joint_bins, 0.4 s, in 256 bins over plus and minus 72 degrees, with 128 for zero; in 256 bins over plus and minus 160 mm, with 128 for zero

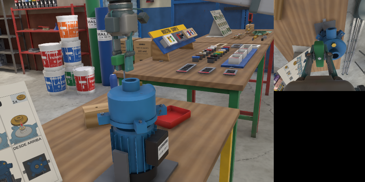R joints -7 101 195 197 1 -102 -76, 874 110 301, -2 2 -100, -99 12 2, 20. Torso joints 613. Base. Camera 490 680 451, 50 -81 -31, -86 -51 -5

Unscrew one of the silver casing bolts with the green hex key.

127 128 130 130 126 127 38 29 128 128 128 128
